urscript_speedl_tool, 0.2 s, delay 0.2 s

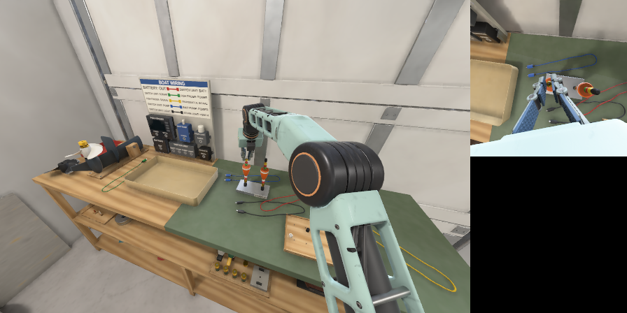R 56 406 656, -3 89 46, 100 -1 7, 14. Camera 616, 0 53 85, 100 0 0

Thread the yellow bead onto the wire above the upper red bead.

speedl(in_tool([-0.002, 0.000, -0.001, 0.00, 0.00, 0.00]), a=5)
rq_move(238)
